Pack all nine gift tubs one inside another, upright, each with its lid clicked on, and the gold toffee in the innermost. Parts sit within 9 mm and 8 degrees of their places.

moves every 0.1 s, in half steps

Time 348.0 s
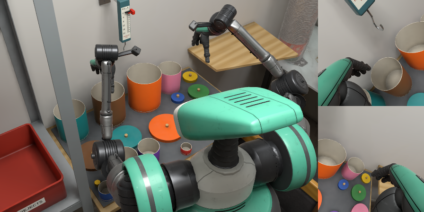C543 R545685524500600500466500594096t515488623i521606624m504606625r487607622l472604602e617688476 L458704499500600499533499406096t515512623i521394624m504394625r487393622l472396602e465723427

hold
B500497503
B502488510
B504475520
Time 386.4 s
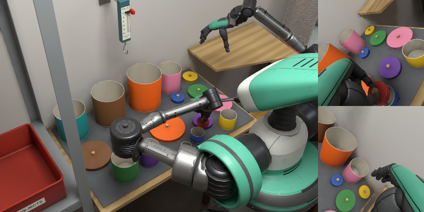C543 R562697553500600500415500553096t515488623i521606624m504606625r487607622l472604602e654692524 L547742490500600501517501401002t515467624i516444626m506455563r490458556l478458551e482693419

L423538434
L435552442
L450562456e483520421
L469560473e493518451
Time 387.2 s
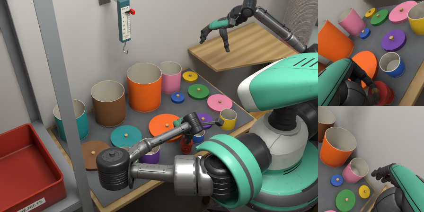C543 R562697554500600500415500553096t515488623i521606624m504606625r487607622l472604602e654692524 L534758478500600500517500401002t515467624i516444626m506455563r490458556l478458551e475700396

hold
L501506502
L499514504
L499518503
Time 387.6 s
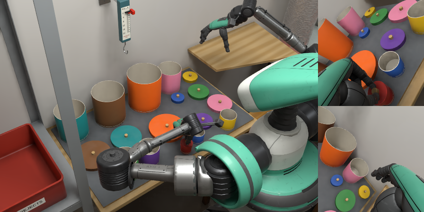C543 R562697553500600500415500553096t515488623i521606624m504606625r487607622l472604602e654692523 L534760478500600500517500401002t515467624i516444626m506455563r490458556l478458551e475701397

L500516500
L500518500
L500520500
L500520500
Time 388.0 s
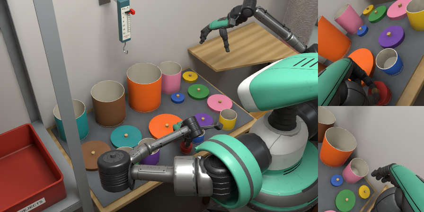C543 R562697553500600500415500553096t515488623i521606624m504606625r487607622l472604602e654692524 L534764479500600500517500401002t515467624i516444626m506455563r490458556l478458551e475703397

L500518500
L499522498
L499526498t502483495i503516494r500499500
Lt501483495i503517493
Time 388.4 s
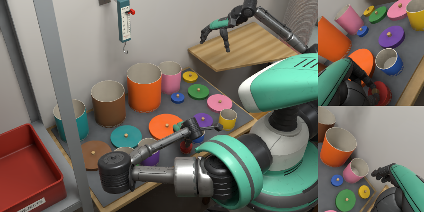C543 R563696553500600500415500553096t515488623i521606624m504606625r487607622l472604602e654692523 L534764479499600502517502401003t515468624i516445626m506455563r490458556l478458551e475704396

hold
hold
L501516497
L501504496
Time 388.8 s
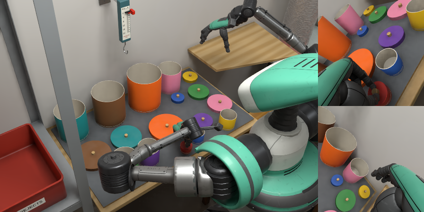C543 R563697553500600500415500553096t515488623i521606624m504606625r487607622l472604602e654692523 L534764479500600501517501402003t515468624i516445626m506455563r490457556l478458551e475704397

L501490497
L499472498e496480501
L501446502e496468506
L506428506e498464511
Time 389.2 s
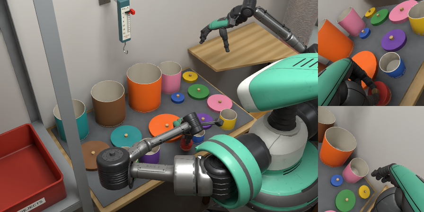C543 R562697553500600500415500553096t515488623i521606624m504606625r487607622l472604602e653692524 L534757479500600500517500402003t515468624i516445626m506455563r490457556l478458551e475701397

L525426527e504468541
L540438547e515474573
L552462562e524486591
L553482566e531496589
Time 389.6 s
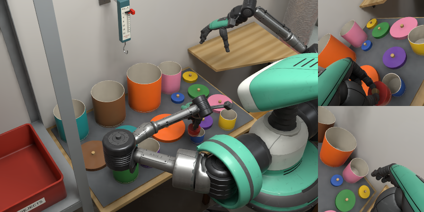C543 R562697553500600500415500553096t515488623i521606624m504606625r487607622l472604602e654692523 L542746489500600500517500401003t515468624i516445626m506455563r490457556l478458551e478695409

L540508547e526508563
L521524522
L506522504
L500506500
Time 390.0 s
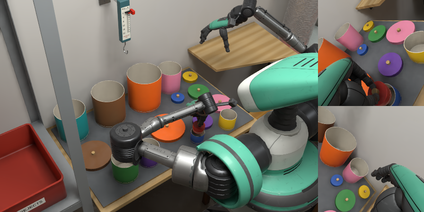C543 R562697553500600500415500553096t515488623i521606624m504606625r487607622l472604602e654692524 L546749494500600500517500402003t515468624i516445626m506455563r490457556l478458551e481697418

hold
hold
hold
hold
L500502500
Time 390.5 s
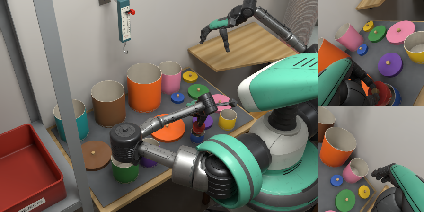C543 R562697554500600500415500553096t515488623i521606624m504606625r487607622l472604602e654692524 L547749494500600500517500401003t515468624i516445626m506455563r490457556l478458551e481697418

L498508501
L497516503
L497520503
L499520503
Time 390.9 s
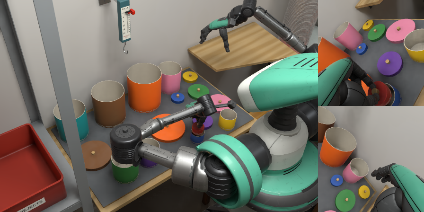C543 R562697553500600500415500553096t515488623i521606624m504606625r487607622l472604602e654692524 L546752494500600500517500401003t515468624i516445626m506455563r490457556l478458551e482699418

L500522500
L501526497
L501528497
L500528500
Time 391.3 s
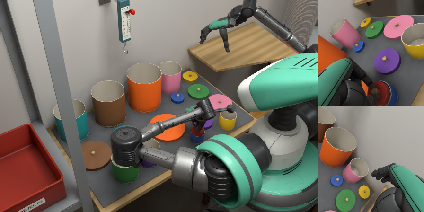C543 R562697553500600500415500553096t515488623i521606624m504606625r487607622l472604602e654692524 L546758494500600500517500401003t515468624i516445626m506455563r490457556l478458551e482702418

L499526503t503484495
L499524503e503506501
L498520501
L498514501t501488496i502513495
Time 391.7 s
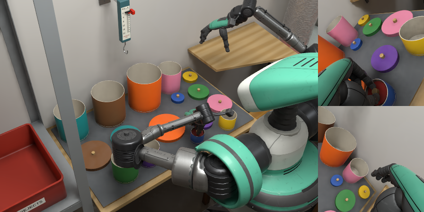C543 R562697553500600500415500553096t515488623i521606624m504606625r487607622l472604602e654691523 L546763495500600500517500401003t515468624i516445626m506455563r490457556l478458551e482703418

L500508500t500496499i501504499
Lt500501500i500499500
Lt500501500i500498500
Lt500501500i500498500
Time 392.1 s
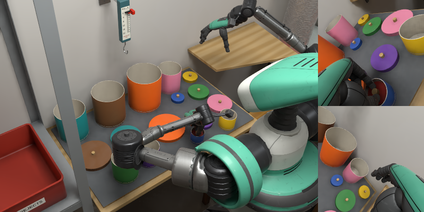C543 R562697553500600500415500553096t515488623i521606624m504606625r487607622l472604602e654692523 L546763495500600500517500401005t515470625i516444626m506455563r490457556l478458551e483704418

Lt500502500i499497500
Lt500504500i499493500m500500502r500501501l500501501
Lt500504500i499490500m500499504r500501504
Lt500504500i499490500m500501505l501502505
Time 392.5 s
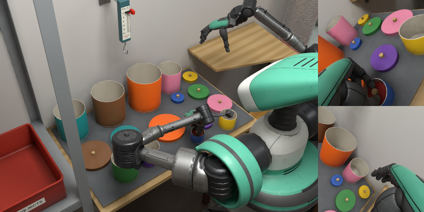C543 R562697553500600500415500553096t515488623i521606624m504606625r487607622l472604602e654692523 L546764495500600500517500401009t515472624i516441625m506455565r490458557l478459552e483704418

Li499491500m500502507r500501507l501501503
Ll501501506
Lt500498500i499498500m500501505r500501505l500501505
Lt501492499i501505500m500500501r500500501l500501503
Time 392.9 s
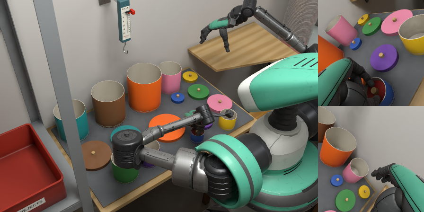C543 R562697553500600500415500553096t515488623i521606624m504606625r487607622l472604602e654692523 L546764495500600500517500401010t515472624i516437624m507457572r490459564l479461558e483704418

Lt501487497i501511498m500500497r500500497l500499498
Lt501486496i502512496m500500497r500500497l501499497
Lt500492498i501507498m500500497r500500497
Lt500497499i500503499m500500497r500500497l501499498
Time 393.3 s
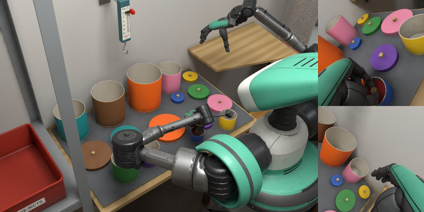C543 R562697553500600500415500553096t515488623i521606624m504606625r487607622l472604602e654692523 L546764495500600500517500401002t515466623i516442624m507457570r490459562l479460556e483704418

R503494503 L500492500m500500497l500500498
R507482508 L500476500t500498500i500502500m500500497r500500497l500500498
R521476522 L498458507500498500500t500499500i500501500m500500499r500500499l500500499
R538478542 L494442519500494500500t500499500i500501500m500500502r500500501l500500501
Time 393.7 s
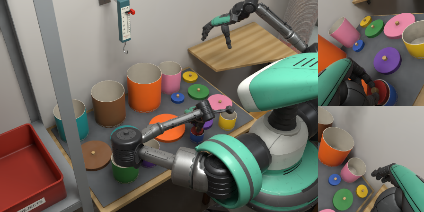C543 R565693557500600500415500553096t515488623i521606624m504606625r487607622l472604602e654691524 L545758496500600500518500402003t515467624i516441625m507456567r490460559l479460554e482702418

R553482560 L486450545501486497500t500500499i500499500m500500502e509476525
R561484570 L477474578501474496500t500501500e521488541
R557486565 L473498597502466493500r500500501e531502551
R544490552 L470506595502464493500
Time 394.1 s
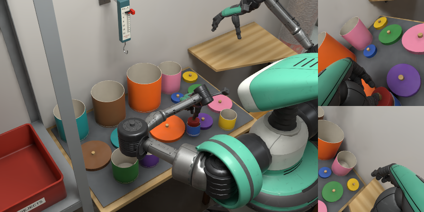C543 R577690570500600500415500553096t515488623i521606624m504606625r487607622l472604602e657690523 L541753512504600501537500407004t515468623i516440625m507456568r490460561l478460555e486700426

R526494531500500500500 L471508587504462494500t500501500i500498500m500500502r500500502l501500502
R510496511 L473510580504462494500t500502500
L477508578506462494500t500500501i500499500m500500502r500500502l500500502
L477506578507460495500t500500501i499499501m500500502r500500502l500500502e548506547
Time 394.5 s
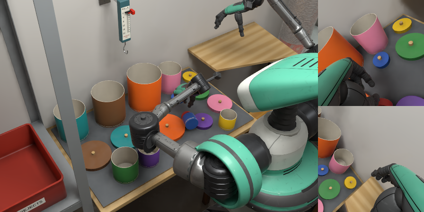C543 R579690572500600500415500553096t515488623i521606624m504606625r487607622l472604602e657689522 L536755529508600505560499420006t515469624i516438625m507456571r490460563l479460557e495702436

L475508579507460495500t500500501m499500502r500500502e555504548
L474508583507462495500t500501500m499500502r500500502e562504550
L474512588508464497500i500499500m500500502l500501501e573504551
L474518590508464497500m500500502r500500501
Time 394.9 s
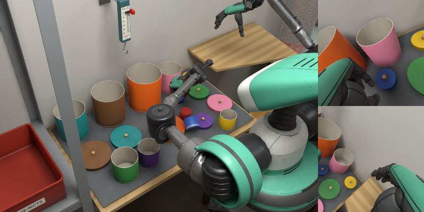C543 R579690573500600500415500553096t515488623i521606624m504606625r487607622l472604602e657689522 L531757546509599511579499439007t515469624i515437626m506457573r490460565l478461559e508703446

L478524576506470498500t500503500i500498500
L486530550506480500500i500498500
L490526527505490502500t500502500
hold
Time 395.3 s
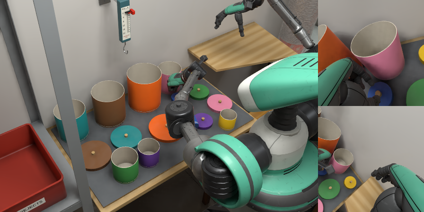C543 R579690573500600500415500553096t515488623i521606624m504606625r487607622l472604602e657689522 L528762556509599514586499449011t515472624i515435626m506457574r490460566l478461559e523705453

L498504501503498501500
hold
hold
hold
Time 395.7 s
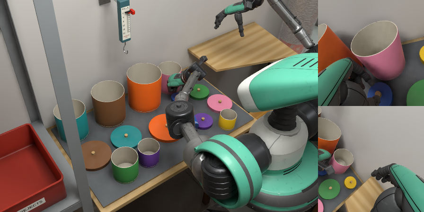C543 R579690572500600500415500553096t515488623i521606624m504606625r487607622l472604602e657689522 L528762556509598515587500450011t515472624i515435626m506457574r490460566l478461559e524705453

hold
hold
hold
Ri499500500m500491500r500498500
Ri497500500m500470494r500475500l501490505
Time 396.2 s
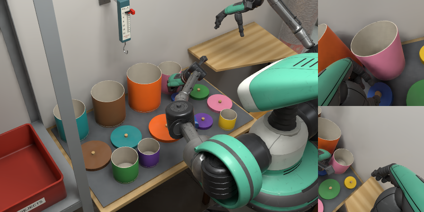C543 R579690572500600500415500553096t515488623i521606624m504601625r488605622l472604602e657689522 L528762556508598515587500450011t515472624i515435626m506457574r490460566l478461559e524705453

Ri495500500m501447474r501445484l504460505
Ri495500500m502449453r502440459l507438484
Rm502469457r502461446l506448457
Rl503475456
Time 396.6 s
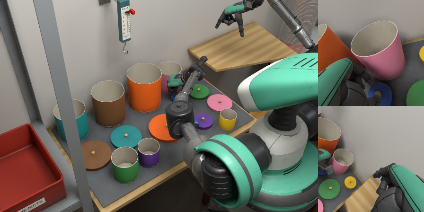C543 R579690572500600500415500553072t515488623i515605624m506544579r489540575l479538577e657689522 L528762556508598515587500450011t515472624i515435626m506457574r490460566l478461559e524705453

Rm501499492l500497472
Rm500500498l500500493
Rm500500499l501500498
R496502495l501500498 L499494498
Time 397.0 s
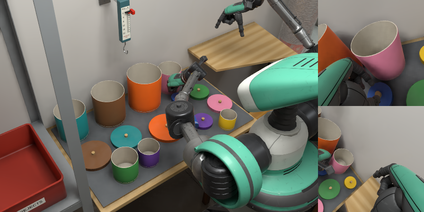C543 R579690572500600500415500553072t515488623i515605624m506544575r490540567l479538562e657689522 L528762556508598515587500450011t515472624i515435626m506457574r490460566l478461559e524705453

R490504484500496500500l501500498 L500480494
R481514471498492501500 L499466479498500501500
R471534455496488501500l500500499 L499458454
R465554442497482503500 L495460427496500501500
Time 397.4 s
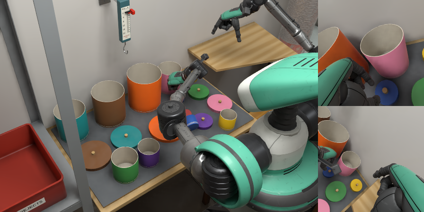C543 R574695566499600499412500548072t515488623i515605624m506543574r490540566l479539560e658691522 L528755550508599515587501450011t515472624i515435626m506457574r490460566l478461559e517704451

R460566434495476504500 L492466405496500501500e411488453
R457572432492472503500 L488476394494500502500e412486444
R456574431492468503500 L484484389492500501500
R457576432492466503500 L476488392492500501500
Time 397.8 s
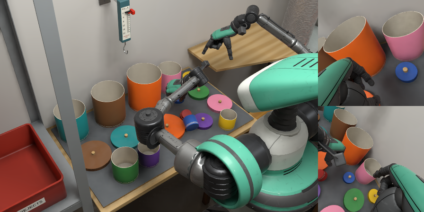C543 R565710551498600494404500528072t515488623i515605624m506543574r490540566l479539560e660697521 L525751528506599512587501450011t515472624i515435626m506457574r490460566l478461559e498702439

R458574434491464503500e494522500 L469486394492500503500
R456574435490464501500 L460488398492500503500
R457572432492464501500 L447486404492500503500e443486423
R457572432492464501500 L433486413491500503500e448482419
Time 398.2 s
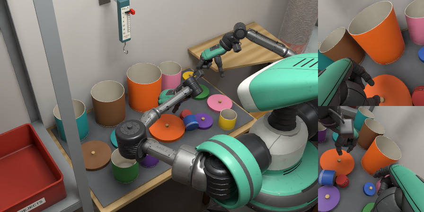C543 R556725537500599488400500502072t515488623i515605624m506543574r490540566l479539560e658702521 L515748508504600509587501450011t515472624i515435626m506457574r490460566l478461559e485700424

R455574433492466501500 L422486424e455482416
R455576433492466501500 L415490433492500503500e462488416
R455574433492468501500 L406488444492500503500e469488420
R457574432491472499500 L399488455492500503500e475486424
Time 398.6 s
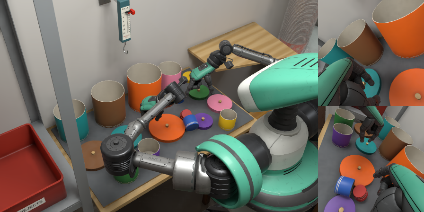C543 R547741523504598483402500478072t515488623i515605624m506543574r490540566l479539560e650710522 L497745494502600504587500450011t515472624i515435626m506457574r490460566l478461559e477697407

R460568436493476498500 L396486465494500502500e482484430
R464560445496480499500t500504501i500490502 L398488470494500502500e487486439
R473546459498488501500t500510502 L402488475
R484530472500494500500t500511501i500491501 L414490479497500503500
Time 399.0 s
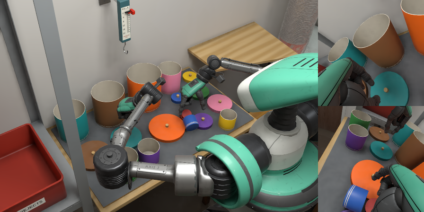C543 R540753513507598480406500467061t515494625i515596626m506543574r490540566l479539560e641716521 L476743488501600501587499450011t515472624i515435626m506457574r490460566l478461559e474695394

R493512487t500506500i500495500 L433492485
Rt500503500 L458494489
Rt500501500i500498500 L480496497
Rt500510501i500490501m500500498r500501498l500501499 L496498499
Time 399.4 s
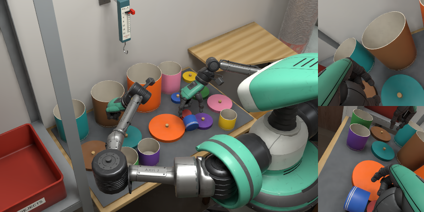C543 R540754512507598481406500466053t515499625i515592625m506543574r490540566l478539560e640717521 L468742487500600500587500450011t515472624i515435626m506457574r490460566l478461559e473694390

Rt500501500i500499500m499500500r500501500l500501500
Rt500507500i500493500m500500499r500500499l501500499
Rt500497499i500505499m500500501r500500501l501500501
hold
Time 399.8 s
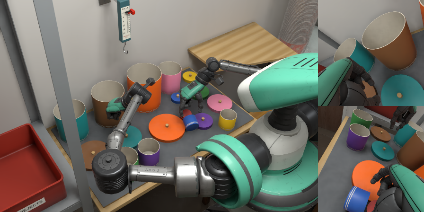C543 R540754512507598481406500466047t515504625i515589625m506543574r490540566l479539559e640717521 L468742487500600500587500450011t515472624i515435626m506457574r490460566l478461559e473694390

L502500499
Ri500502500
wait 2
L500500500
R500502500
R500512500
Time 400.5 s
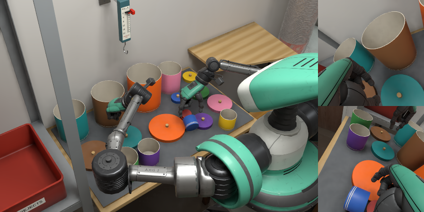C543 R540754512507598481406500466052t515501624i515592625m506543574r490540566l479539560e640717521 L468742487500600500587500450011t515472624i515435626m506457574r490460566l478461559e473694390

R500524500
R499532503500502500500
R499534503
R501532502500502500500
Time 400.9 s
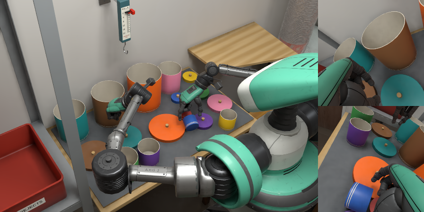C543 R539761512507598480406500467052t515501624i515592625m506543574r490540566l479539560e641719520 L468742487500600500587500450011t515472624i515435626m506457574r490460566l478461559e473694390

R501528502
R500524500
R500520500
R500510500
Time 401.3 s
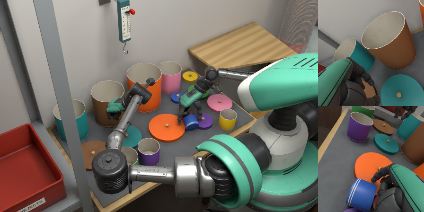C543 R539766513507598480405500468052t515501624i515592625m506543574r490540566l479539560e641721519 L468742487500600500587500450011t515472624i515435626m506457574r490460566l478461559e473694390

R500502500
Rt500503500i500498500
Rt500506500i500494500
Rt500506500
Rt500506500i500494500
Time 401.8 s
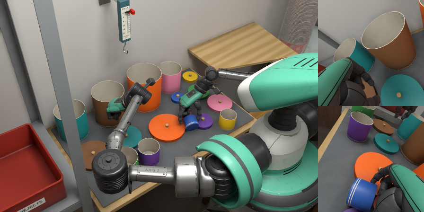C543 R539766513507598480405500468043t515507624i515587625m506543574r490540566l479539560e641721519 L468742487500600500587500450011t515472624i515435626m506457574r490460566l478461559e473694390

Rt500505500i500494500
Rt500505500i500495500
Rt500505500i500495500
Ri500495500
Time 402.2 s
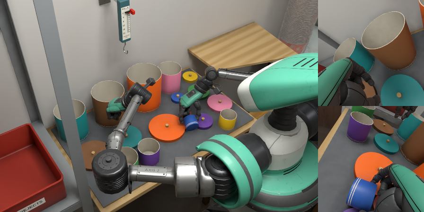C543 R539766513507598480405500468036t515511624i515581625m506543574r490540566l479539560e641721519 L468742487500600500587500450011t515472624i515435626m506457574r490460566l478461559e473694390

Rt500499500i500499500
Rt500504500i500495500m500500499r500500499l500500499
Rt501509500i501491500m500500497r500500497l500500497
Rt501512499i501489499
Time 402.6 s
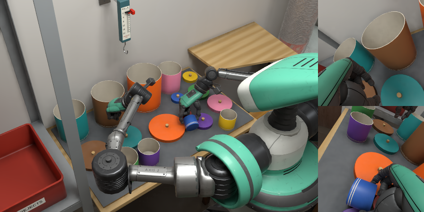C543 R539766513507598480405500468035t515512624i515580626m506544572r490540565l479539558e641721519 L468742487500600500587500450011t515472624i515435626m506457574r490460566l478461559e473694390

Rm500500497r500500497l501500497
R501498497505500502500t500513499i501488499m500500497r500500497l501501498
R504496492510500503500m500500497l501501498
R506492487515500505500m500500497r500500497l500500498
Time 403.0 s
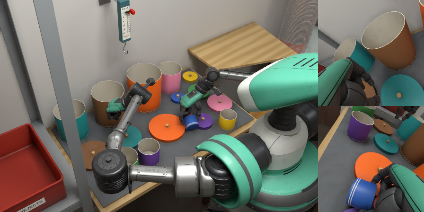C543 R540765512505599485405500468034t515513624i515580626m506544569r490540561l479540555e642721519 L468742487500600500587500450011t515472624i515435626m506457574r490460566l478461559e473694390

R507492483522500507500t501512499i501487498m500500497l500500498
R507492478527500510500m500500497r500501497l500500498
R508492476529500509500
R508494476529500511500m500500497r500501497l500501498
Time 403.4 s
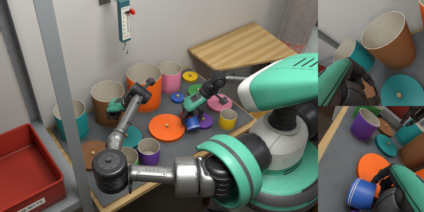C543 R541763508499600504405500468034t515513624i515579625m506544565r490541558l479540553e647719519 L468742487500600500587500450011t515472624i515435626m506457574r490460566l478461559e473694390

R508494476529500511500
R510498475531500510500
R508500474531500510500i501488499m500501499r500501499l500501499
R508502474529500511500
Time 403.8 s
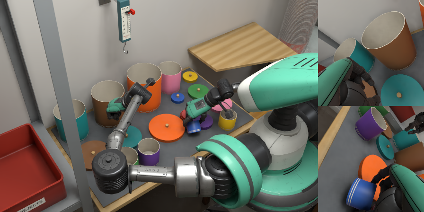C543 R542763504491596526405500468034t515513624i515579625m506544563r490542557l478542551e651720518 L468742487500600500587500450011t515472624i515435626m506457574r490460566l478461559e473694390

R510504473529498511500
R510508475531498510500
R508510476531500510500
R507514478529500509500
